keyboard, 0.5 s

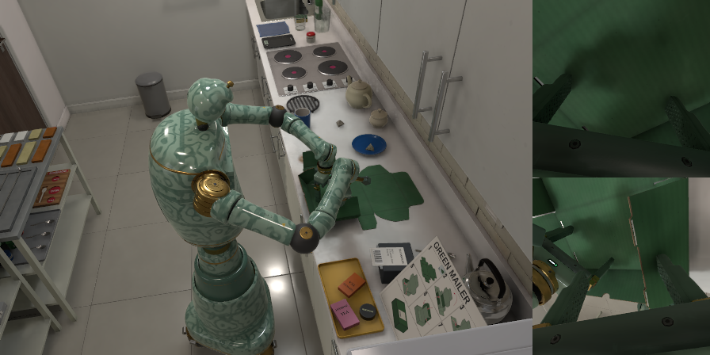R 175 1135 1173, -5 91 42, 12 42 -90, 80. L 146 1259 1317, 1 100 -1, -60 0 -80, 110. Base. Camera 1273, -6 66 75, 100 8 0

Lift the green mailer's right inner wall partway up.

R> d82 f8 s26 k12 e1 l6
